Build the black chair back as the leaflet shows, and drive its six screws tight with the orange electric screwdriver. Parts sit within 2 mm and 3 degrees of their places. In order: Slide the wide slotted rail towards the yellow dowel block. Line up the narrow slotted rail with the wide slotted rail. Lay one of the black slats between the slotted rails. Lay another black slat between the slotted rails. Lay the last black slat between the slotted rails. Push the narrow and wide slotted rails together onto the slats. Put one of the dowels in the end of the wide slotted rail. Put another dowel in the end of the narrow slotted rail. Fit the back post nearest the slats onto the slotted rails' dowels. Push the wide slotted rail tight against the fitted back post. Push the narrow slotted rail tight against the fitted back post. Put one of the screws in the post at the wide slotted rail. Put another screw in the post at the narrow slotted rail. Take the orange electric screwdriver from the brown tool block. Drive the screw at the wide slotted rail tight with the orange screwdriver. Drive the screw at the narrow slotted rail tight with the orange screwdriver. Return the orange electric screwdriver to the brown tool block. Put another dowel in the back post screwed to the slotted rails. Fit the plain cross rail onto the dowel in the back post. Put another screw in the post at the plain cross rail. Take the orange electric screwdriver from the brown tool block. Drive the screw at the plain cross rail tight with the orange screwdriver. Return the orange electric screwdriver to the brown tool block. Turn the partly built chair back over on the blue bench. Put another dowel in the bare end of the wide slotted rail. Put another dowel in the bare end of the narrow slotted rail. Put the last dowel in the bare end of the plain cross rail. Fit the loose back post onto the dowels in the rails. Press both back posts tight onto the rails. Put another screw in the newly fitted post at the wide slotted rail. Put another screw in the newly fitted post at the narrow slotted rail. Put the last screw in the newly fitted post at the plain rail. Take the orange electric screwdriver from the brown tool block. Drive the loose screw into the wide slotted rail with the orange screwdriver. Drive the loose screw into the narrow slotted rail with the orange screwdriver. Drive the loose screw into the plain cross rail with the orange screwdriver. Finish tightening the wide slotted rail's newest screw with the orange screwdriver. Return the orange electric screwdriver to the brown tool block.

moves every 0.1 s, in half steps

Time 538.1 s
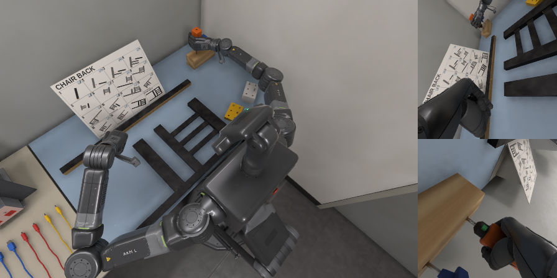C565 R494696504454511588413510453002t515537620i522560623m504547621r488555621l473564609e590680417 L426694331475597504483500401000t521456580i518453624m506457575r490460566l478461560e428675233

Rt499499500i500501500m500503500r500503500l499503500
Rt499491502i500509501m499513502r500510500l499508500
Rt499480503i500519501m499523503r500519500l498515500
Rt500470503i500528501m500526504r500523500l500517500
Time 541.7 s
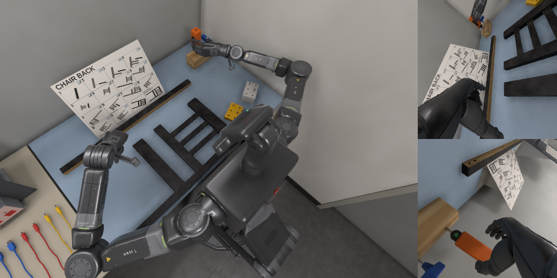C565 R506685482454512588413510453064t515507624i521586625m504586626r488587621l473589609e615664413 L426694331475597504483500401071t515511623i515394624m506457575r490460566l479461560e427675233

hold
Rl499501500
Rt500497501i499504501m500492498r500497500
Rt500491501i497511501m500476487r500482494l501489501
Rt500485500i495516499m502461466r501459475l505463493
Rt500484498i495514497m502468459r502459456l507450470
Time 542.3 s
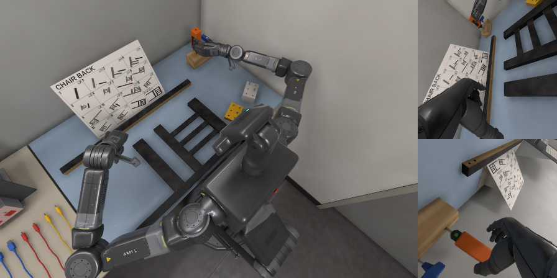C565 R506685482454512588413510453066t515501625i519595627m504570618r488575618l473582610e615664413 L426694331475597504483500401071t515512623i515394624m506457575r490460566l479461560e427675233

Rm502482464r501475456l504464455
Rm501495481r501492470l502486461
Rm500499492r501498491l500501479
Rm500500497r500500498l501500494
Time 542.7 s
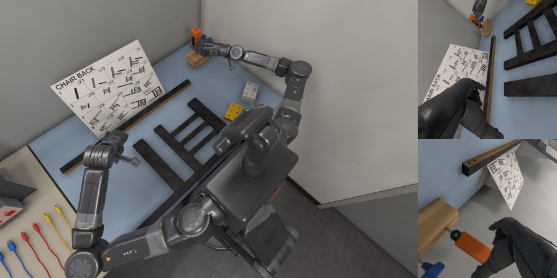C565 R506685482454512588413510453070t515488623i515603625m506544576r490541570l479538565e615664413 L426694331475597504483500401071t515512623i515394624m506457575r490460566l479461560e427675234

Rr500500498l501500498
Rr500500498l500500498
Rr500500498l500500498
Rr500500498
Rl500500499
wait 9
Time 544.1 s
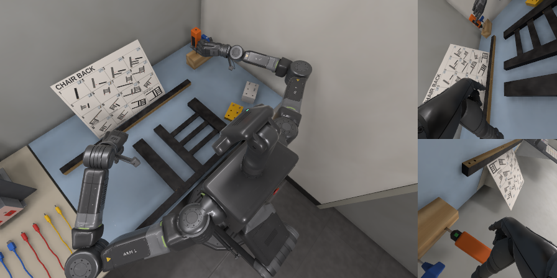C565 R506685482454512588413510453070t515488623i515603625m506544574r490540567l479539560e615664413 L426694331475597504483500401071t515512623i515394624m506457575r490460566l479461560e427675234

B495504497
B487512491
B478520484
B470528479
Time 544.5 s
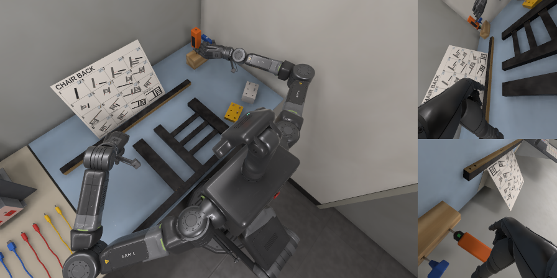C565 R511686478456512589411510455070t515488623i515603625m506544574r490540567l479539560e619664405 L428694329475597504481499402071t515512623i515394624m506457575r490460566l479461560e427675229

B463535475
B458540471
B454544467
B453545466
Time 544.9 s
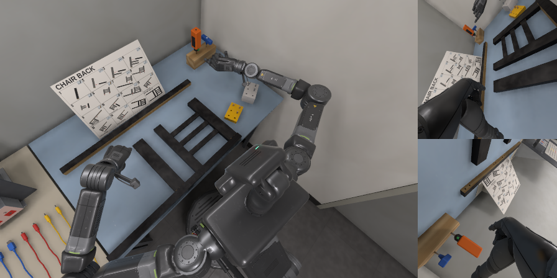C565 R525685459462511592408510461070t515488623i515603625m506544574r490540567l479539560e629664375 L431694316475597507474500404071t515512623i515394624m506457575r490460566l479461560e422675216

B453545466
B454544467
B458540470
B463535475
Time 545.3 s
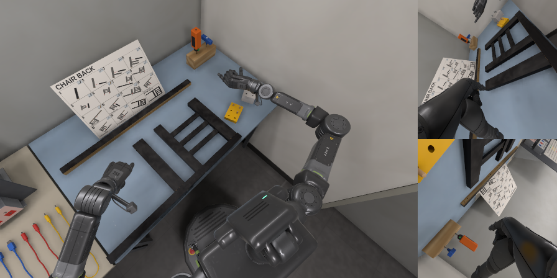C565 R544685430473511595405510471070t515488623i515603625m506544574r490540567l479539560e637664340 L435694298476597510463500407071t515512623i515394624m506457575r490460566l479461560e416675203

B469529479
B478520484
B487512490
hold
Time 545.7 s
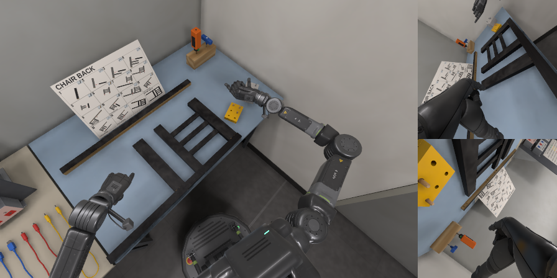C565 R551684416477511597403510476070t515488623i515603625m506544574r490540567l479539560e640664322 L436694290477597511459500409071t515512623i515394624m506457575r490460566l479461560e413675196

hold
hold
hold
hold
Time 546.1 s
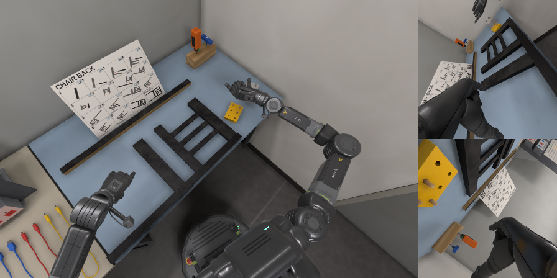C565 R551686417477512597403510476070t515488623i515603625m506544574r490540567l479539560e640664322 L436694291477597510459500409071t515512623i515394624m506457575r490460566l479461560e413675196

hold
hold
hold
hold
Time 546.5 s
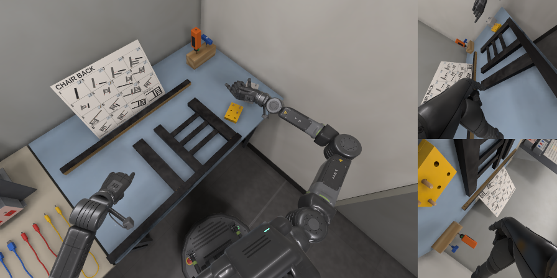C565 R551685417477512597403510476070t515488623i515603625m506544574r490540567l479539560e640664322 L436694291477597510459500409071t515512623i515394624m506457575r490460566l479461560e413675196

hold
R501494497
R500488500501502504500
R497478503505504507500
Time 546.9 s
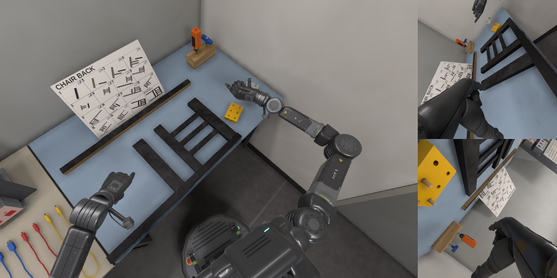C565 R551684417478511597403509477070t515488623i515603625m506544574r490540567l479539560e640664322 L436694291477597510459500409071t515512623i515394624m506457575r490460566l479461560e413675196

R496466506506506510500
R496454510508508514500
R499444513509512516500
R502440516509516518500e493502505
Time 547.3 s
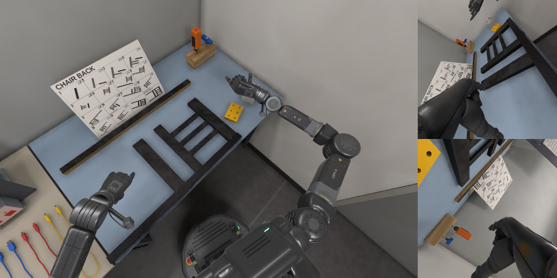C565 R551677419482505598402503481070t515488623i515603625m506544574r490540567l479539560e639663323 L436694291477597510459500409071t515512623i515394624m506457575r490460566l479461560e413675196

R507434519510518520500e493510505
R514438520506522521500e491510506
R520432522504526522500e487504510
R526444522499530520500e490506506
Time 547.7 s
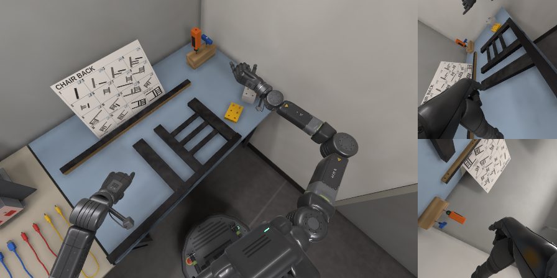C565 R554662424499498600401487498070t515488623i515603625m506544574r490540567l479539560e637665324 L436694291477597511459500409071t515512623i515394624m506457575r490460566l479461560e413675196

R532456520494532517500e487506510
R535466516488534513500e485504510
R532484511480532508500e483504511
R529498503474528504500e486508508
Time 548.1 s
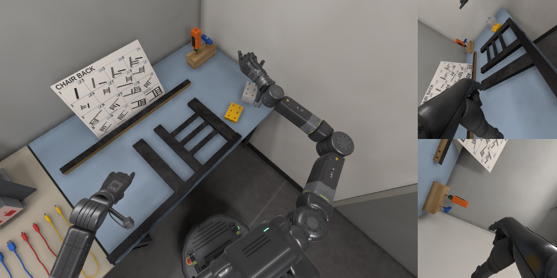C565 R562656428522508597405478523070t515488623i515603625m506544574r490540567l479539560e634666326 L436694291477597510459500409071t515512623i515394624m506457575r490460566l479461560e413675196

R527514498465522499500e486510508
R523532493457518495500e484508509
R520546490450512494500e479502513
R517558489445506492500e477500513
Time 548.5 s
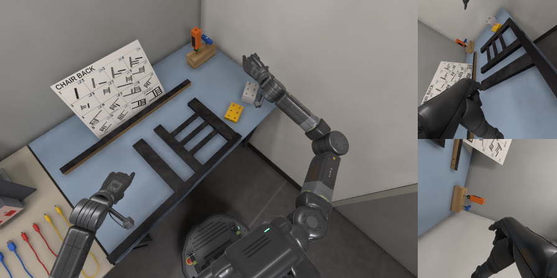C565 R567663427534531589409488539070t515488623i515603625m506544574r490540567l479539560e631667328 L436694291477597510459500409071t515512623i515394624m506457575r490460566l479461560e413675196

R516562487443500492500e475504514
R512566482441496493500e473504513
R502564473440488496500e471502514
R493554466444482501500e473500513
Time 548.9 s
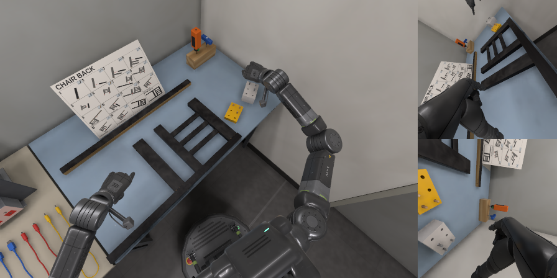C565 R570679423535566567408511537070t515488623i515603625m506544574r490540567l479539560e626668331 L436694291477597511459500409071t515512623i515394624m506457575r490460566l479461560e413675196

R486546458448476504500
R480532454452472508500
R475520454457468511500
R473512455464468512500
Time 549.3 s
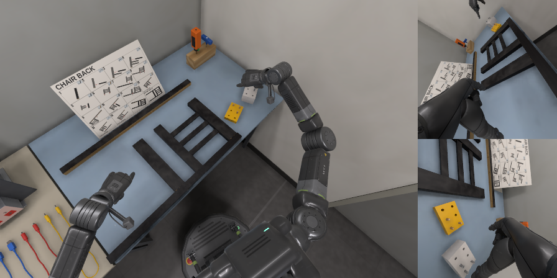C565 R566688414522585547403516516070t515488623i515603625m506544574r490540567l479539560e621668333 L436694291477597510459500409071t515512623i515394624m506457575r490460566l479461560e413675196

R475504458471470514500
R478500461475472514500
R483494468482476514500
R485494474485480512500
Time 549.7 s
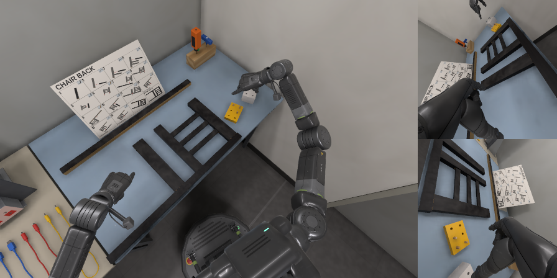C565 R560689405502595531401506490070t515488623i515603625m506544574r490540567l479539560e618668334 L436694291477597510459500409071t515512623i515394624m506457575r490460566l479461560e413675196

R489494478489486511500
R492494486494492507500
R497496493497496503500
hold
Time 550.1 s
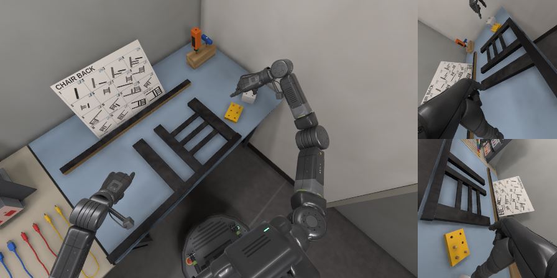C565 R557689402495596526402500482070t515488623i515603625m506544574r490540567l479539560e617669334 L436694291477597510459500409071t515512623i515394624m506457575r490460566l479461560e413675196

hold
hold
hold
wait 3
L506504519500502500500t499491501i500504501
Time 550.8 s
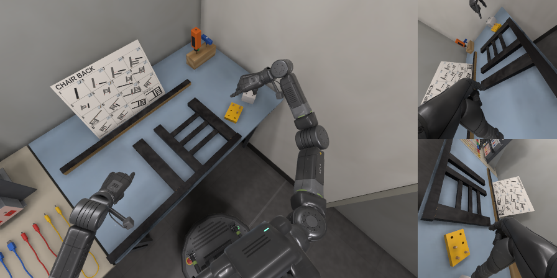C565 R558689402495597525402500482070t515488623i515603625m506544574r490540567l479539560e616669334 L436694291477597510459500409071t515511623i515394624m506457575r490460566l479461560e413675196

L513512544501506502500t500485502i500509502
L519520570501510502500t500485501i500511501
L521522586503512503500t500494500i500513500
L524524594503512503500t500496500i500505500
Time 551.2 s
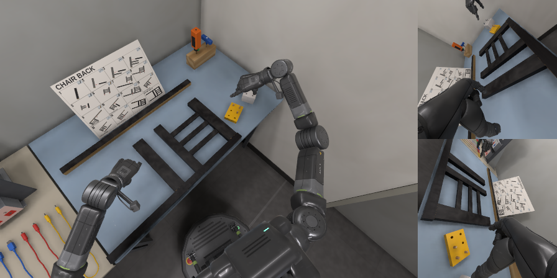C565 R557689402495597525402500482070t515488623i515603625m506544574r490540567l479539560e616669334 L440699307476596513452500412049t515497624i515409625m506457575r490460566l479461560e414679210

R501496497 L526524593503512503500i500505500
L526524593503512503500
L524524592503512503500
L522526594503512503500
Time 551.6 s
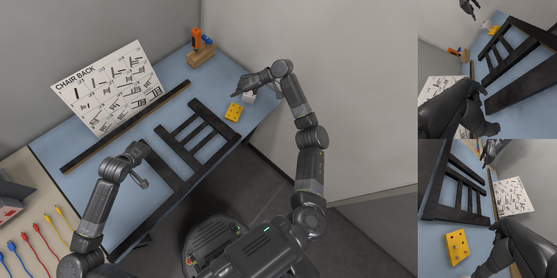C565 R558689402495597525402500482070t515488623i515603625m506544574r490540567l479539560e617669334 L446704327476596516444500417046t515495625i515412625m506457575r490460566l479461560e419682228

L522524593503512503500
L524524592503512503500
L524524592504512505500
L524526592504510505500
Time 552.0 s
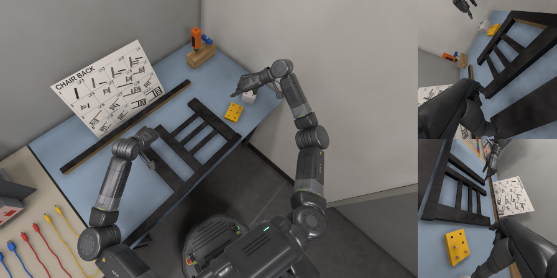C565 R558689402495597525402500482070t515488623i515603625m506544574r490540567l479539560e617669334 L450709345476595518438499421046t515495625i515412625m506457575r490460566l479461560e428683245

L521524591503510503500
L521522591505512502500
L521522584505512502500
L515516565503508503500
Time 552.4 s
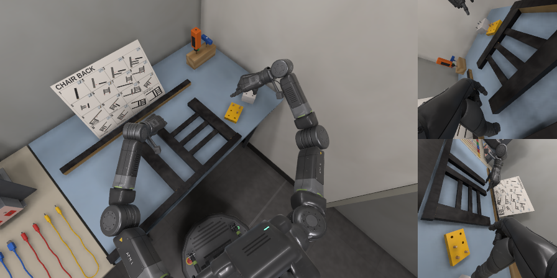C565 R558689402495597525402500482070t515488623i515603625m506544574r490540567l479539560e617669334 L456716366476594522431499427046t515495625i515412625m506457575r490460566l479461560e442682261

L510508541503506501500
L503502518
L500498504503500501500
hold
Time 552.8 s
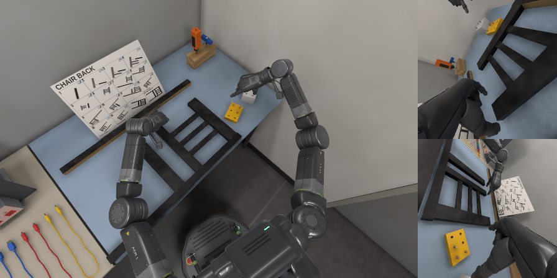C565 R558689402495597525402500482070t515488623i515603625m506544574r490540567l479539560e617669334 L457717370476594523430500429046t515495625i515412625m506457575r490460566l479461560e448680266

hold
hold
hold
L499498496
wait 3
Rt500505502i500494501 L499514496
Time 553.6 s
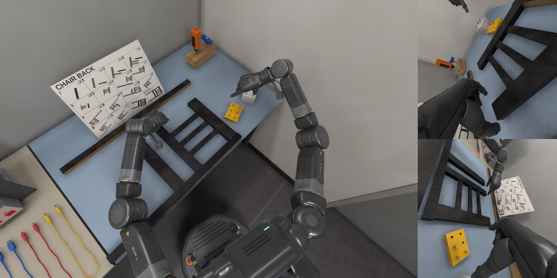C565 R558689402495597525402500482070t515488623i515603625m506544574r490540567l479539560e617669334 L457717370475594523430500429046t515495625i515412625m506457575r490460566l479461560e448680266

Rt500511502i500489501 L499532496
Rt500512501i500489500 L499542496
Rt500512500 L500538496
Ri500494499 L500530496e502510499
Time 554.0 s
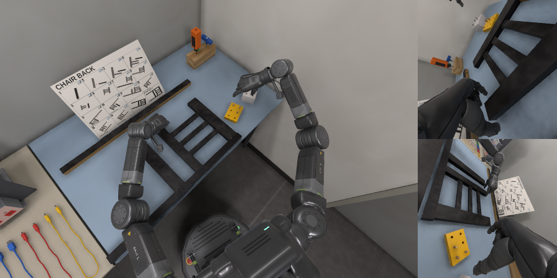C565 R558689402495597525402500482053t515499626i515590626m506544574r490540567l479539560e617669334 L457724370476594523430500428046t515495625i515412625m506457575r490460566l479461560e449684266

Rt500506499i500489500 L500520496e502504499
Rt500509500i500488500 L499510496
Rt500512500i500495500
Rt500510500i500496500
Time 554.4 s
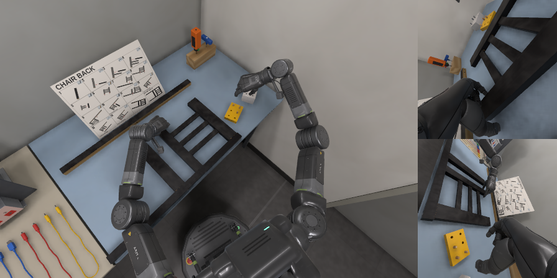C565 R558689402495597525402500482035t515511625i515579625m506544574r490540567l479539560e617669334 L457728370475594523430500429046t515495625i515412625m506457575r490460566l479461560e449685265

Rt501509499i501488498m500500499r500500499l500500499 Lt500498500i500503500
Rt500498500i500498500m500499500l501500500 Lt500496500i500506500
Rt500499500i500499500
Rt499500500i499505501 Lt500496500i500505500
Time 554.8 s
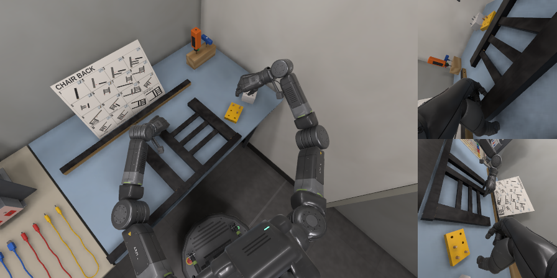C565 R558689402495597525402500482029t515515624i516574625m506543574r490540566l479539559e617669334 L457728370476594523430500428040t515492625i515417625m506457575r490460566l479461560e449685265

Rt500502500 Lt500497500i500505500
Rm500501500 Lt500497500i500505500
Lt500497500i500505500
Lt500496500i500505500
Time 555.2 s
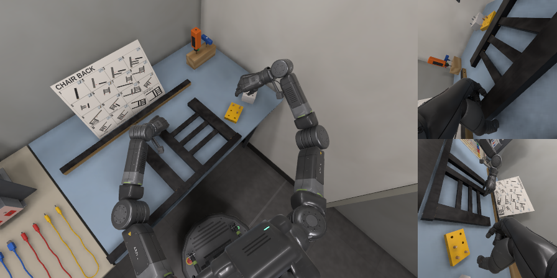C565 R558689402495597525402500482028t515517624i515576626m506544574r490540566l479539560e617669334 L457728370476594523430500429034t515489625i515422625m506457575r490460566l479461560e449685265

Lt500496500i500505500
Lt500496500i500499500
Lt500496500i500499500
Lt500496500
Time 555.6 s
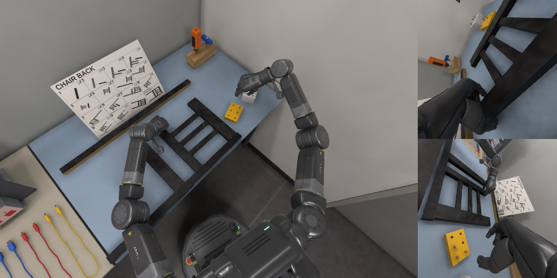C565 R558689402495597525402500482028t515517624i515577626m506544574r490540566l479539560e617669334 L457728370475594523430500429029t515483625i515423625m506457575r490460566l479461560e449685265

Lt500495500
Lt500495500
Lt500495500
Lt501483496i502518497m500500498r500500499l500500499
Lt503466489i504536489m500500497r500500497l501500497
Lt505453478i507547478m500500497
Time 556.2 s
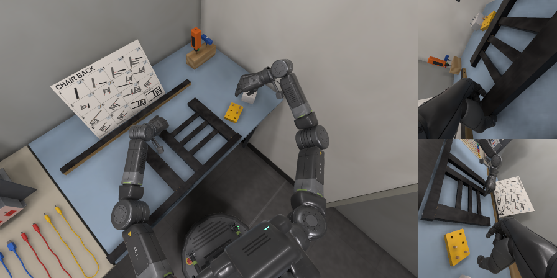C565 R558689402495597525402500482028t515517624i515577626m506544574r490540566l479539560e617669334 L457728370476594523430500429023t515479624i514425625m506457572r490460564l479461558e449685265

Lm500500497r500500497l501499497
Lt506452477i509547478m500500497r500500497l501499497
Li508548478m500500497
Lt505455478i508550477m500500497r500500497l500500498
Lt505456479m500500497r500499497l500500498
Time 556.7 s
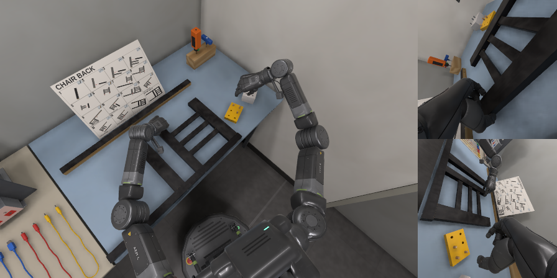C565 R558689402495597525402500482028t515517624i515577626m506544574r490540566l479539560e617669334 L457728370476594523430500429021t515475624i515422625m506457568r490460560l479460555e449685265

L501494497
L499480498503500503500m500500497r500499498l500499498
L498464501507500506500
L496454501507500508500
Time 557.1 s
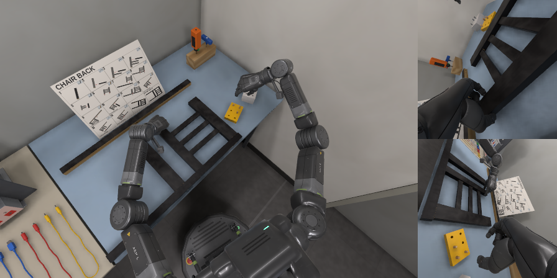C565 R558689402495597525402500482028t515517624i515577626m506544574r490540566l479539560e617669334 L457725370474593525430500429021t515475624i515422625m506456565r490459558l478459552e448684265

L494454500507500508500m500499498r500499499l500499499
L493452498507500506500
L494452500507500508500
L496454501507500508500r499499499
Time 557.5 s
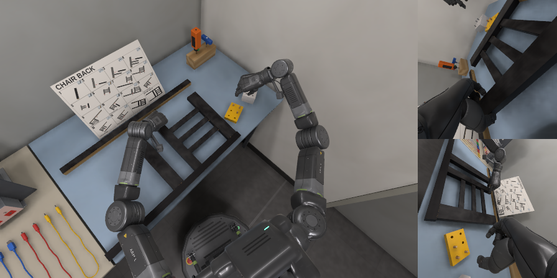C565 R558689402495597525402500482028t515517624i515577626m506544574r490540566l479539560e617669334 L455716371469590530430500429021t515475624i515422625m506456563r490458557l478459551e445681264

L494454502507500508500
L491444504510500509500
L486436508511500511500
L485432510511500513500
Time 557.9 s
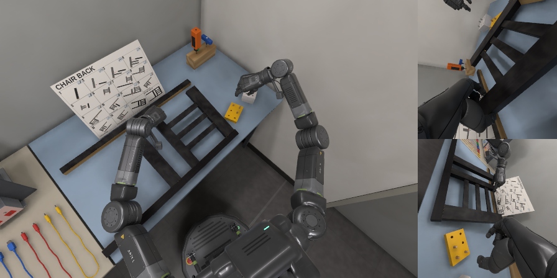C565 R558689402495597525402500482028t515517624i515577626m506544574r490540566l479539560e617669334 L453706373463586536430500429021t516475624i515422625m506455563r490458556l478458551e444677264

L485432510511500513500
L487432510513500512500
L485432510513500512500e500466504
L483434511512500515500
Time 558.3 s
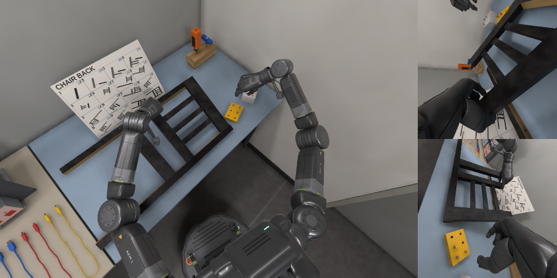C565 R558689402495597525402500482028t515517624i515577626m506544574r490540566l479539560e617669334 L450692376456579544430500429021t516475624i515422625m506455563r489458556l478458551e443671264

L481432512514500514500
L485434512514500514500
L484434513515500516500
L484432513515500516500
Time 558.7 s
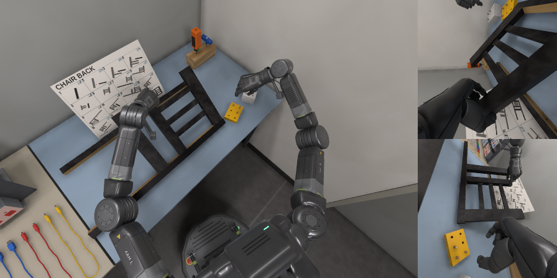C565 R558689402495597525402500482028t515517624i515577626m506544574r490540566l479539560e617669334 L446679380448569551429500429021t516475624i515422625m506455563r489458556l478458551e444665265

L482434509515500516500
L490432506517500515500
L493434503515500516500
L499442496511500511500
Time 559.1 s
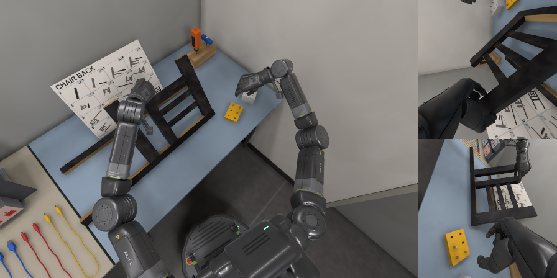C565 R558689402495597525402500482028t515517624i515577626m506544574r490540566l479539560e617669334 L443665383441556558430500429021t516475624i515422625m506455563r489458556l478458551e444661266

L503460492507500506500
L503478492
hold
hold
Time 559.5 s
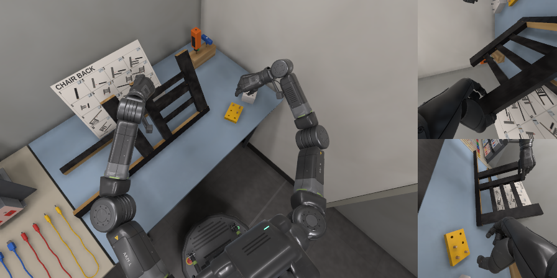C565 R558689402495597525402500482028t515517624i515577626m506544574r490540566l479539560e617669334 L443660382440553559430500429021t516475624i515422625m506455563r489458556l478458551e444659265

hold
hold
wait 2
L502496495
hold
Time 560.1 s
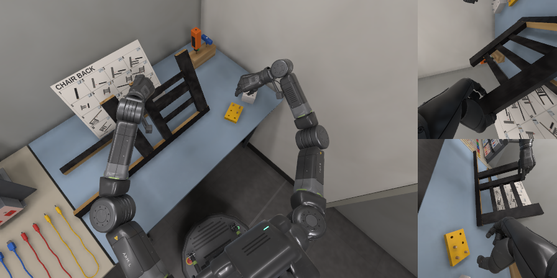C565 R558689402495597525402500482028t515517624i515577626m506544574r490540566l479539560e617669334 L443660382440553560430500429021t516475624i515422625m506455563r489458556l478458551e444659265

hold
hold
L511482485
L524470473e490484491
L538464461
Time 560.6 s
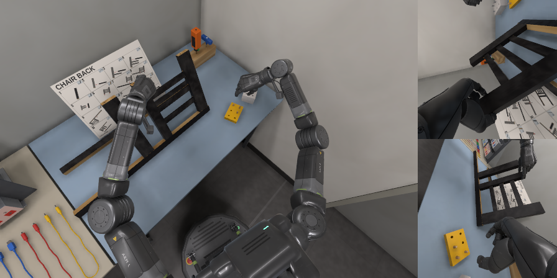C565 R558689402495597525402500482028t515517624i515577626m506544574r490540566l479539560e617669334 L446658380440553560430500429021t516475624i515422625m506455563r489458556l478458551e442658264

L544466453
L547472449
L547474449
L547480449
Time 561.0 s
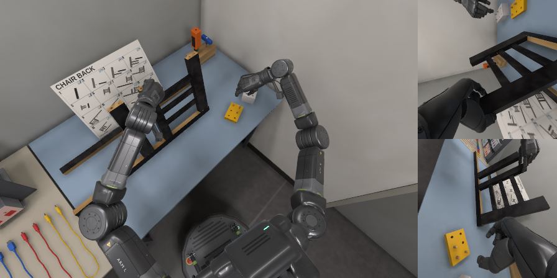C565 R558689402495597525402500482028t515517624i515577626m506544574r490540566l479539560e617669334 L455653371440553560430500429021t516475624i515422625m506455563r489458556l478458551e438657260

L550482448
L550486448
L550488448
L548492448
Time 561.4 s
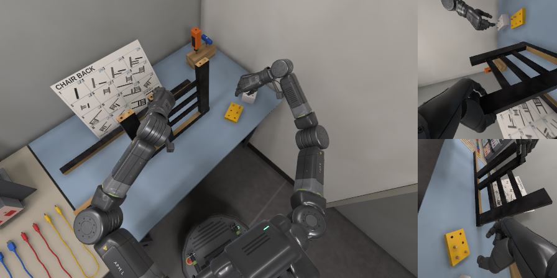C565 R558689402495597525402500482028t515517624i515577626m506544574r490540566l479539560e617669334 L464651362440553560430500429021t516475624i515422625m506456563r489458556l478458551e436657258

L548494448e496492495
L548496448t503457479i508552476r500499500e499490496
L550500448
L550502448
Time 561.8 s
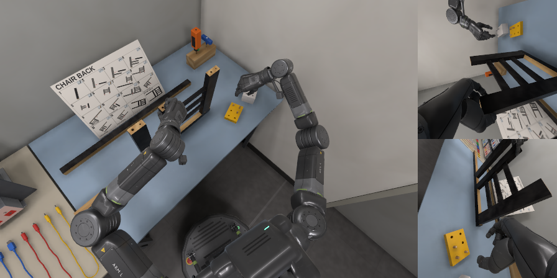C565 R558689402495597525402500482028t515517624i515577626m506544574r490540566l479539560e617669334 L476651350439552560430500429021t516475624i515422625m506455563r490457556l478458551e435656257

L550506448497500499500
L549510450
L549514450
L547516451
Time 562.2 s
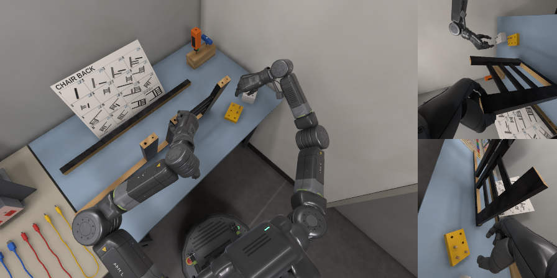C565 R558689402495597525402500482028t515517624i515577626m506544574r490540566l479539560e617669334 L485653341440553560430500429021t515475624i515422625m506455563r490457556l478458551e436656258

L547520451
L545524452497500499500
L545526452496500495500
L542530455495500493500e514502514
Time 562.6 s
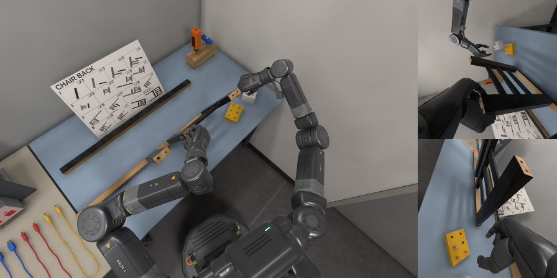C565 R558689402495597525402500482028t515517624i515577626m506544574r490540566l479539560e617669334 L495658331440554559430500429021t515474624i514422624m506455563r490457556l478458551e438657260

L539532458493500494500
L536538462491500493500
L530546467490500491500
L517558478489500489500
